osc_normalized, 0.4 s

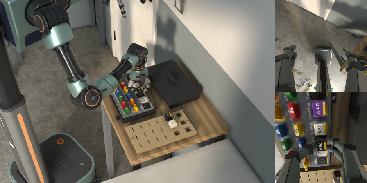R 395 -369 44, 5 -2 -100, 93 -36 6, 21, tips 0 -18 144, 12 19 146, -12 20 146. L 617 70 196, 0 0 -100, 0 -100 0, 126, tips 0 75 145, 12 -74 147, -12 -74 147. Base. Camera -438 -1237 1243, 48 51 -71, 73 -68 1

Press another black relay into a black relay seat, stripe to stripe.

[-0.006, -0.001, -0.061, 0.000, 0.000, 0.000, 0.90, 0.000, 0.000, 0.000, 0.000, 0.000, 0.000, 0.000, 0.000, 0.000, -0.002, 0.002, 0.001, 0.000, 0.000, 0.000, -1.00, 0.000, 0.000, 0.000, 0.000, 0.000, 0.000, 0.000, 0.000, 0.000, 0.000, 0.000, 0.000]
